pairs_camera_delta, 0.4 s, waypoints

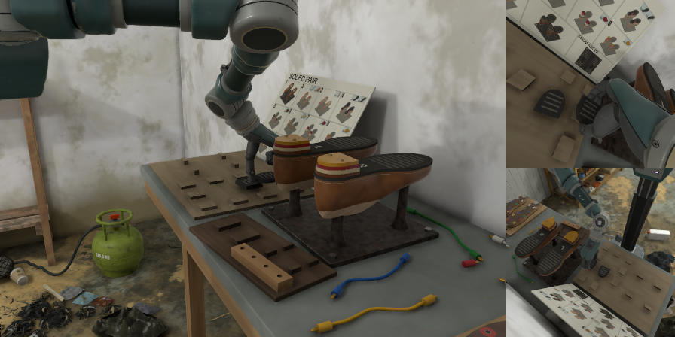R 32 16 1027, 0 95 32, 90 -14 41, 54, tips 15 11 125, 23 80 126, 6 80 125, -10 40 60, -21 39 54. Base. Camera 1226, 0 -95 -32

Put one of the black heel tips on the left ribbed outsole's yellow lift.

position x=+4 y=-97 z=-43 rotation rx=+0.3 ry=+0.5 rz=+0.0 grip=-15 thumb thumb_x=+0 thumb_y=+7 thumb_z=+0 index index_x=+0 index_y=-3 index_z=+0 middle middle_x=+0 middle_y=-4 middle_z=-1 ring ring_x=+0 ring_y=+2 ring_z=-2 little little_x=+0 little_y=+1 little_z=-2 | base forward=+0 left=+0 turn_left=+0.0
